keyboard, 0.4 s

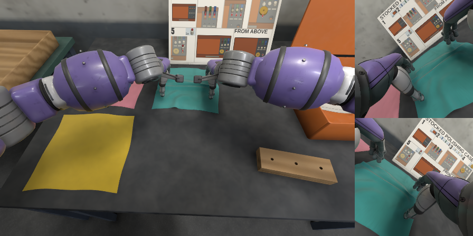R 117 408 442, 1 98 18, 0 -18 98, 74, tips 15 3 126, 21 92 126, 4 91 125, -12 94 122. L -47 407 452, 0 98 18, -12 18 -98, 74, tips 15 -2 126, 21 -92 125, 4 -92 125, -13 -94 122. Base. Head 0 54. Camera 445, 0 81 59, 100 0 0

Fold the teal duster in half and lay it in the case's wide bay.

R> d2 r1 w9 k4 x19 thumb 0 10 1 index 0 -8 0 middle 0 -6 0 ring 0 -8 0 L> d1 w12 k4 e1 x15 thumb 0 -7 1 index 0 7 0 middle 1 4 -1 ring 0 8 0
